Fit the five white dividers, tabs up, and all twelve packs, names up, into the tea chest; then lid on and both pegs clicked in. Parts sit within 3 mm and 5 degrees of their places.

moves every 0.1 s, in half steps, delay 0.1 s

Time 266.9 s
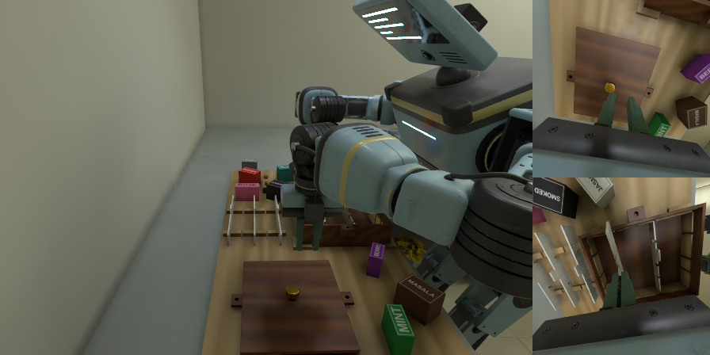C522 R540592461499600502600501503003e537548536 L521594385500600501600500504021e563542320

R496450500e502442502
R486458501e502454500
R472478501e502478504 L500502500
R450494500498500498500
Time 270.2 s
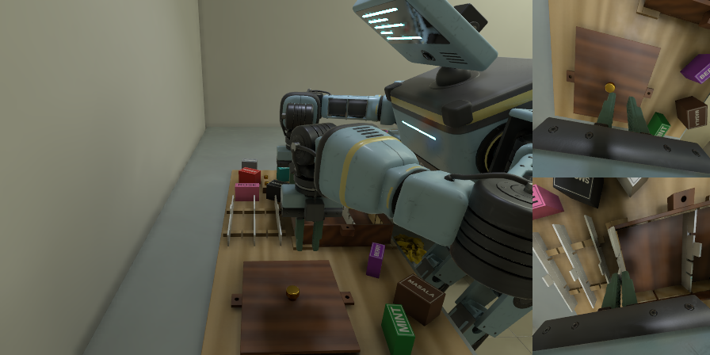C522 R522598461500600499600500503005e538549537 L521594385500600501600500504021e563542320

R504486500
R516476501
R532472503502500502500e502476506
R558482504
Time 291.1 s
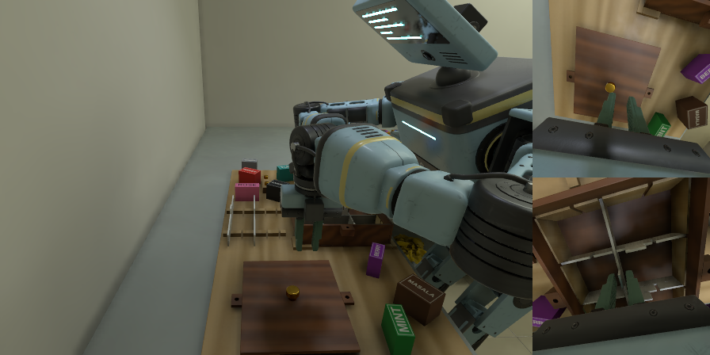C522 R551612454502600499497501600018e536558530 L521594385500600501600500504021e563542320

R500482500
R498466500500502500500
R494448500500504500500
R478448501500512500503
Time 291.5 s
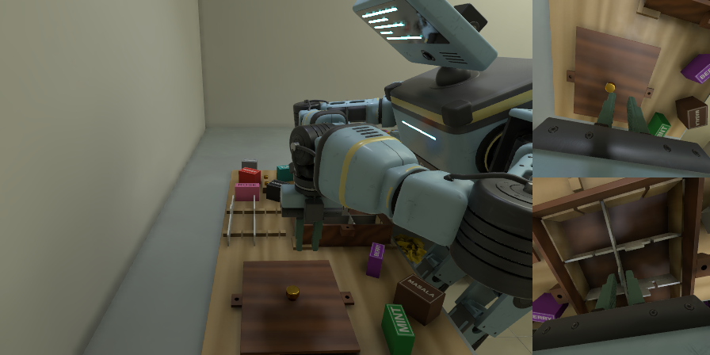C522 R551609454501600499497501600018e536556530 L521594385500600501600500504021e563542320

R454468504500526500500
R428490505500544500500e503486514
R404500506500558500500e502492508
R388504508500566500500e502496506
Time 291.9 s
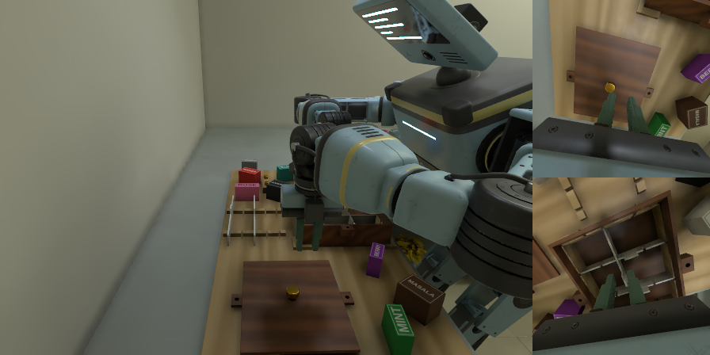C522 R545601455501600499511501599021e536551532 L521594385500600501600500504021e563542320

R384506508500568500500
R384506508500568502500
R384508508500568502500
R382506508500570502500
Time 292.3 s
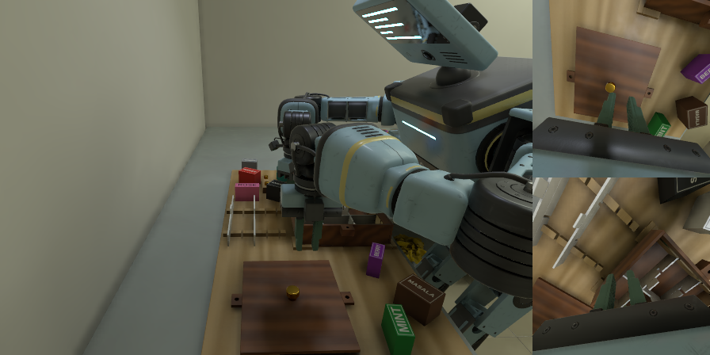C522 R518602456502600499561500579021e536551532 L521594385500600501600500504021e563542320

R384504508500570502500e489494464
R384506508500568502500
R386504508500566502500
R402504504500558502500
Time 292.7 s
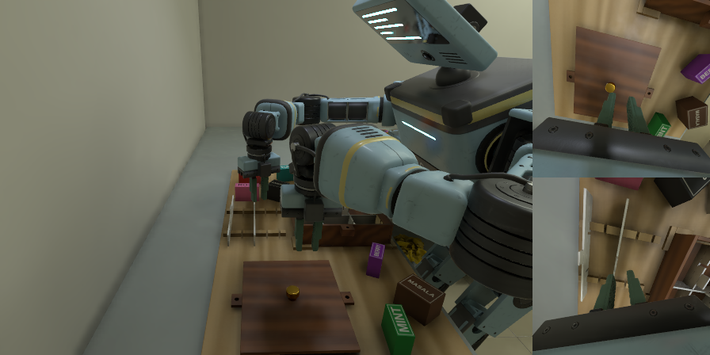C522 R493603458501600498592500539021e534551524 L521594385500600501600500504021e563542320

R424504503500546502500
R450504502502530502500
R476502501502514502500
R492502500
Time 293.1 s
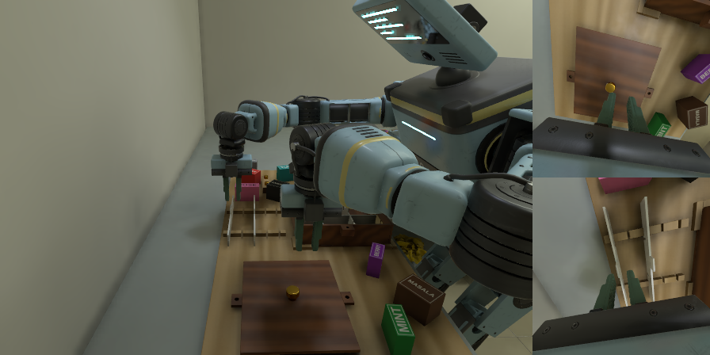C522 R476605459501600498600499505021e532551512 L521594385500600501600500504021e563542320

hold
hold
hold
hold
hold
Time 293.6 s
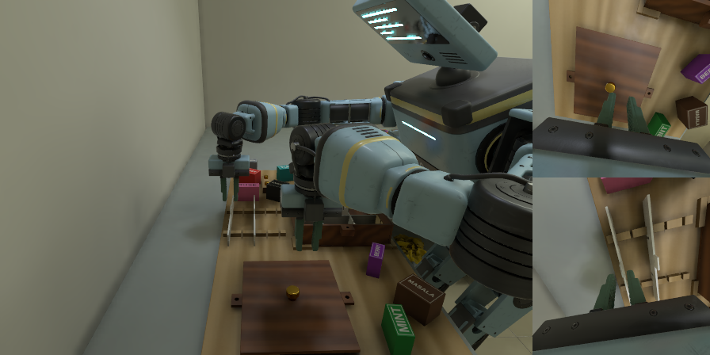C522 R475605459500600499600500503021e532551511 L521594385500600501600500504021e563542320

R502504498498500500500
R502508498
R500518500
R500528500
R500534500
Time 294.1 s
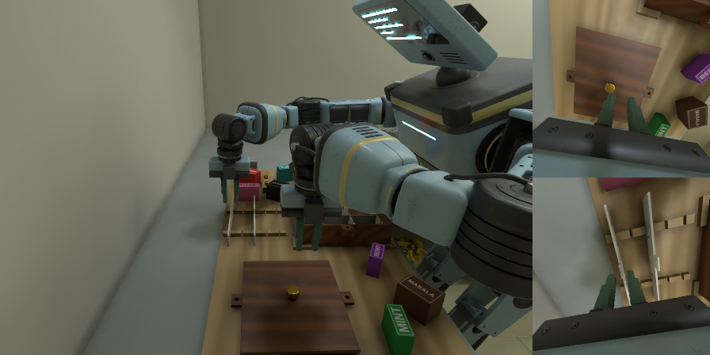C522 R475607459500600498600500503021e532552512 L521594385500600501600500504021e563542320

R500532500
R500522500
R500512500
R500506500
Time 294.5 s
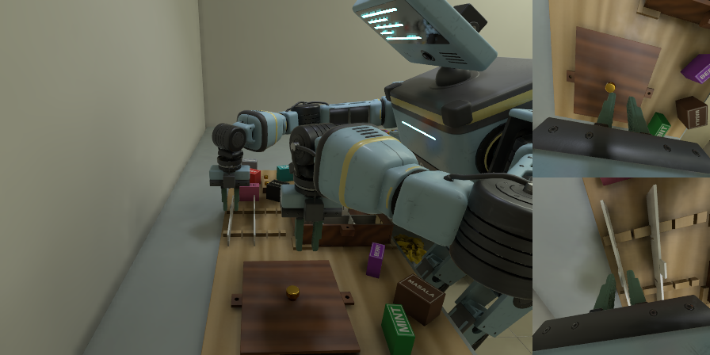C522 R475613459500600498600500503021e533556511 L521594385500600501600500504021e563542320

hold
hold
R500500500500500500479
hold
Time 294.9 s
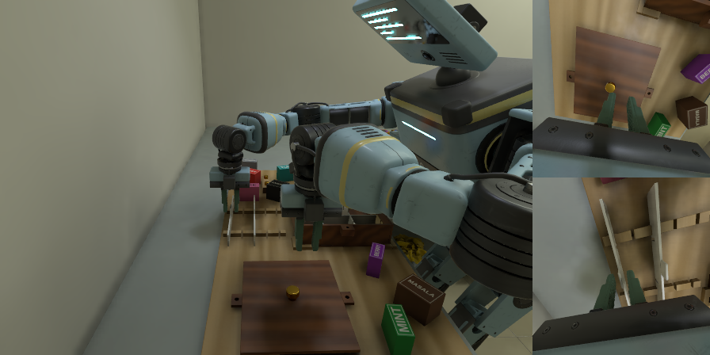C522 R475614459500600498600500503021e533556511 L521594385500600501600500504021e563542320

hold
hold
hold
hold
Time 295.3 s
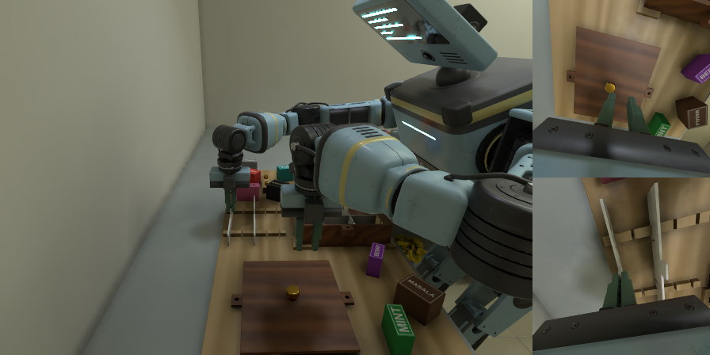C522 R475614459500600498600500503003e533556511 L521594385500600501600500504021e563542320

R500488500e498486502
R502472500
R506448500500496500500
R516430503500490500500
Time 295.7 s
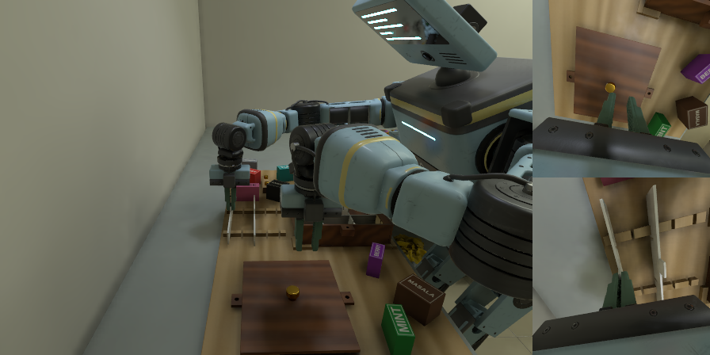C522 R475611459500600498600500503003e532554512 L521594385500600501600500504021e563542320

R540420506500476500500
R566422508500462500500
R590440513500448500500e513472573
R606464514500438500500
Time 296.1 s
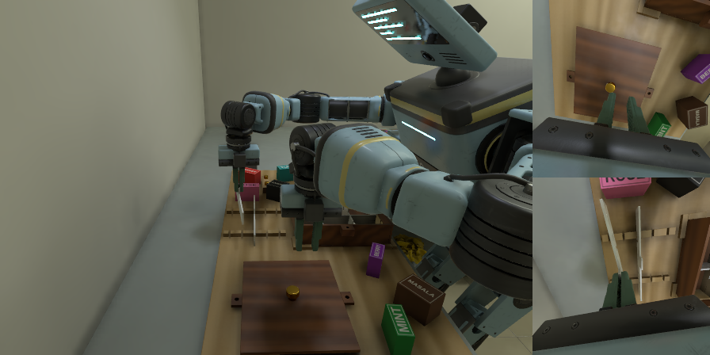C522 R483595460499600498598501520003e533547520 L521594385500600501600500504021e563542320

R613486516502432498500
R616500514502432498500
R616506514502432498500
R616506514502432500500e518502547
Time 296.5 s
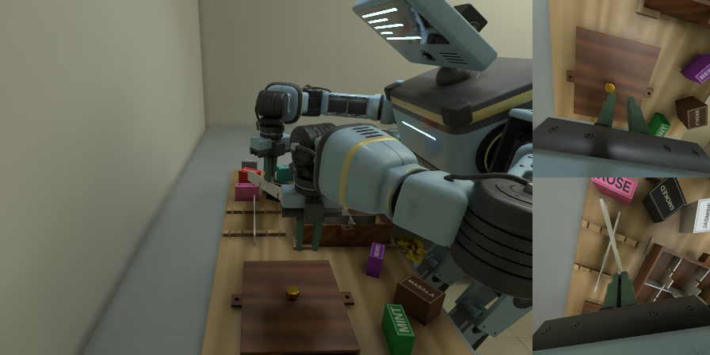C522 R506590463499600498578502563003e537546535 L521594385500600501600500504021e563542320

R616506514500432500500e518498541
R616504514500432498500
R612504514502434498500
R606506514502438500500
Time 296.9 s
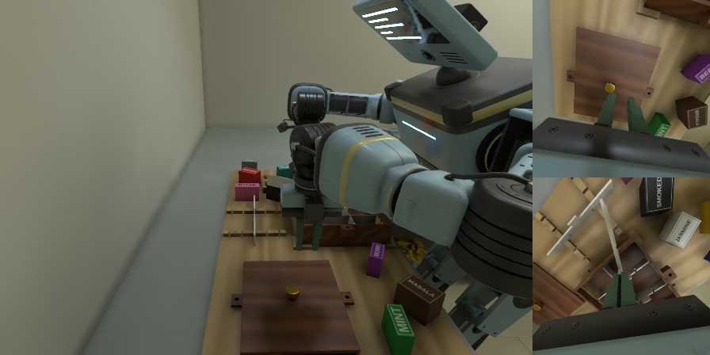C522 R531591466498600498538502593003e541546543 L521594385500600501600500504021e563542320

R586506511502448500500
R564506508502462498500
R536504503500478498500
R514504501
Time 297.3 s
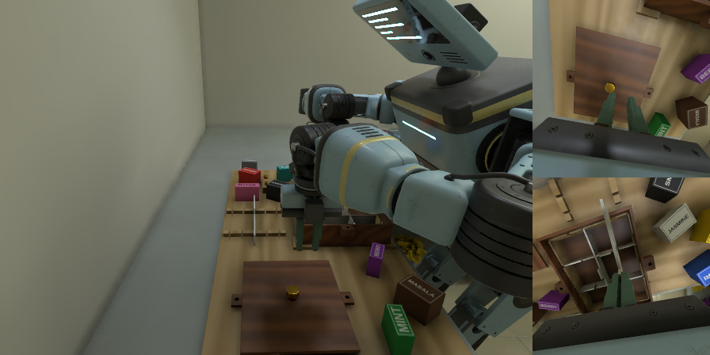C522 R549592469498600499501501600003e542547546 L521594385500600501600500504021e563542320

hold
hold
hold
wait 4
R498504500500500500505
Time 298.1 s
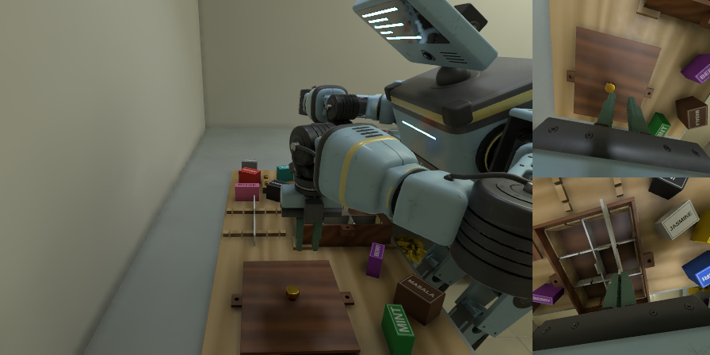C522 R551593469499600499497501600003e542548546 L521594385500600501600500504021e563542320

R498510500
R498514500502498500500
R498514500
R500512500
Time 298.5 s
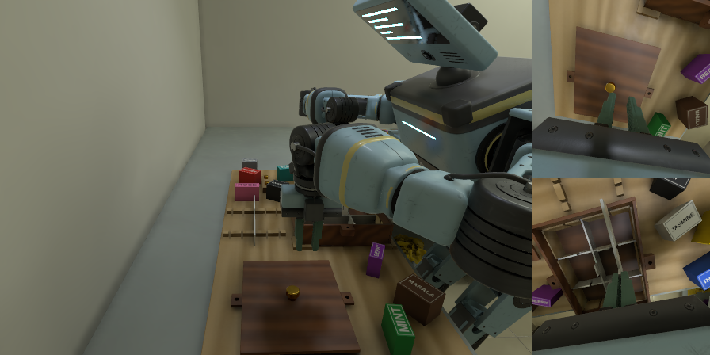C522 R551595469499600499496501600003e542549546 L521594385500600501600500504021e563542320

R500512500
R502506500
R504502500
R504504500504500500500
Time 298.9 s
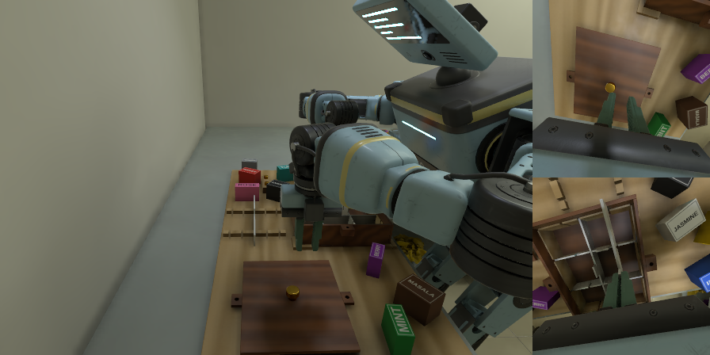C522 R551597469499600499496501600003e542550546 L521594385500600501600500504021e563542320

R500512498510500498500
R498518498512500496500
R498522498510500496500
R498520500506500498500
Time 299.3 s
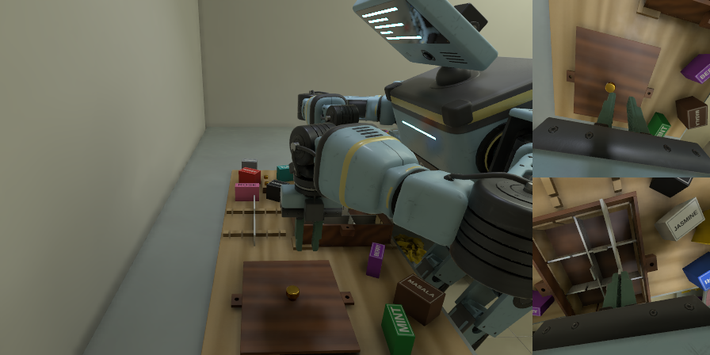C522 R551599469500600506496494600003e540551542 L521594385500600501600500504021e563542320

R500518500
R500512498
R500506496e498496496
R500506494
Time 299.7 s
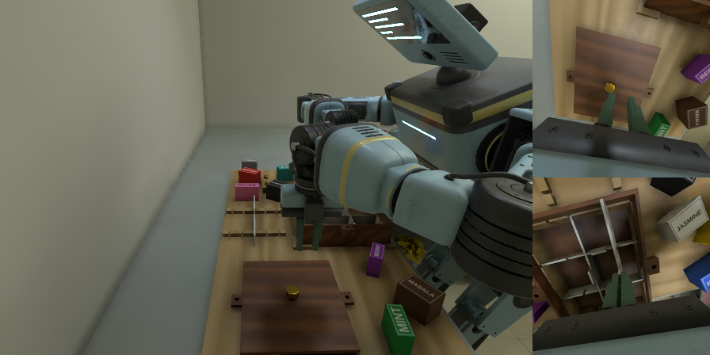C522 R551602469501600508496492600003e540552541 L521594385500600501600500504021e563542320

R500506494
hold
R500500496
R500500498496500500500
R500500500492500500500
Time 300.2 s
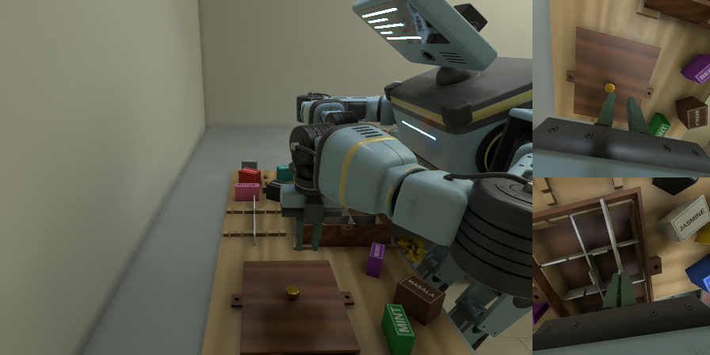C522 R551603468501600508496492600003e539552540 L521594385500600501600500504021e563542320

R500502504488500500500
R500506506488500500500
R500510504492500500500
R500512502496500500500
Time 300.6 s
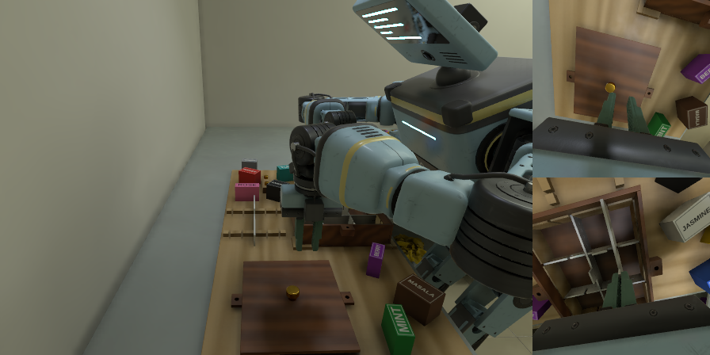C522 R551604469501600502496499600003e542553545 L521594385500600501600500504021e563542320

R500518502498500500500
R500520502
R500518500
R500516500
